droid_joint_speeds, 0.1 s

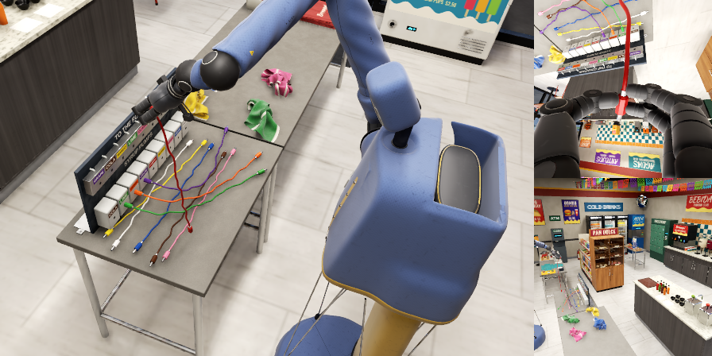R joints 153 -1 -119 102 -72 21 115, 737 94 667, 59 -26 -76, 39 92 0, 8, tips 0 -17 157, 15 13 159, -15 14 160. Torso joints 762. Base. Camera 150 1082 1547, 16 -69 -71, -95 -30 8

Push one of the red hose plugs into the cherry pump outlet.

[-0.16, -0.01, 0.00, 0.14, 0.03, -0.19, 0.18, 1.00, 0.000, 0.000, 0.000, 0.000, 0.000, 0.000, 0.000, 0.000, 0.000, 0.001, 0.000, 0.000, 0.00]
